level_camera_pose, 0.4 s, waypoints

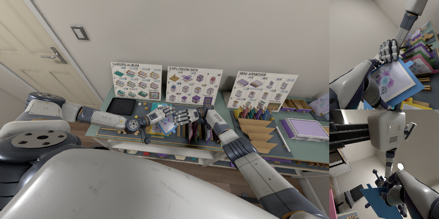R 68 565 302, -92 36 -12, -25 -81 -53, 0, tips 15 40 123, 21 55 125, 3 53 125, -13 50 122, -28 51 109. L 8 590 343, 43 82 37, -73 56 -39, 96, tips 15 29 113, 21 -122 113, 4 -123 115, -13 -123 111, -28 -117 92. Base. Head 21 55. Camera 771, 0 82 57, 100 0 0
R517641326408536488475419447000t500500500i500500500m500500500r500500500l500500500 L502648336543582537427556461096t500500500i500500500m500500500r500500500l500500500 B500500500 E500500

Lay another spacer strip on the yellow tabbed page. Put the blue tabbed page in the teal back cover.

R517641326407536488475419447000t498536480i497473485m501491495r501492496 L503649336t500496501i500502501m499502501r500507505l500504504
